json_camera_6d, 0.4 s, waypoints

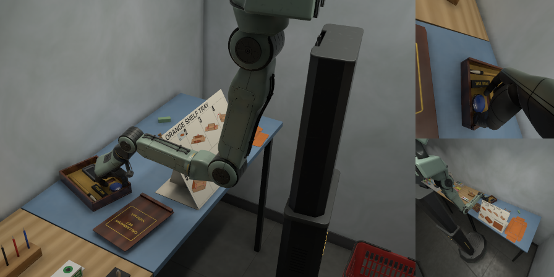R -342 164 1677, 13 60 79, -99 6 11, 33, tips 22 22 149, 20 92 150, 8 54 76, -14 52 67. Base. Camera 1093, 2 -84 -54
{"arm": {"position": [-0.342, 0.164, 1.677], "rotation": [-0.015, 0.801, -0.599, -0.992, 0.063, 0.109], "gripper": 0.033, "thumb": [0.022, 0.022, 0.149], "index": [0.020, 0.092, 0.150], "middle": [0.008, 0.054, 0.076], "ring": [-0.014, 0.052, 0.067]}, "base": [0.000, 0.000, 0.000]}

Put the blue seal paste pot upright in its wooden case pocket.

{"arm": {"position": [-0.343, 0.131, 1.657], "rotation": [-0.016, 0.802, -0.598, -0.992, 0.062, 0.110], "gripper": 0.034, "thumb": [0.018, 0.019, 0.149], "index": [0.019, 0.089, 0.150], "middle": [0.008, 0.054, 0.076], "ring": [-0.014, 0.052, 0.067]}, "base": [0.000, 0.000, 0.000]}
